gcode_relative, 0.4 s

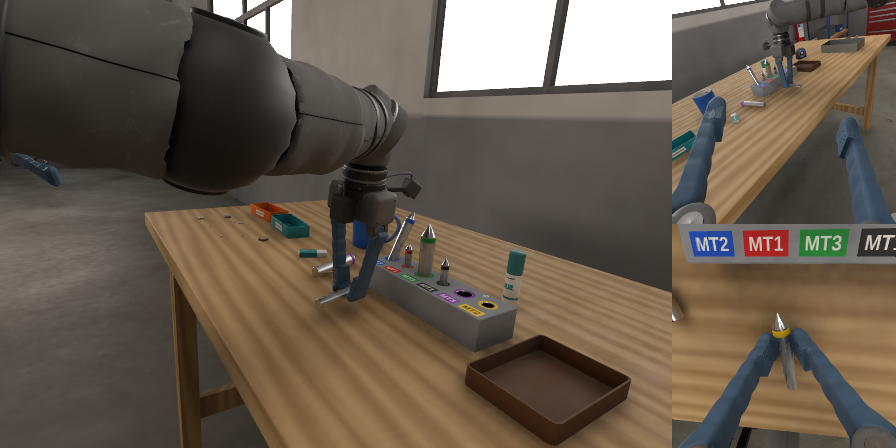R 670 -55 39, 0 11 -99, 14 -99 -10, 17. L 352 332 203, 62 -77 -13, -75 -55 -37, 124. Camera 325 -519 286, 54 80 -25, 83 -55 5

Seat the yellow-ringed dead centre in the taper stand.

T1 G91 G1 X26.6 Y-41.7 Z46.7 A-2.5 B-22.9 C-5.3 S0.0
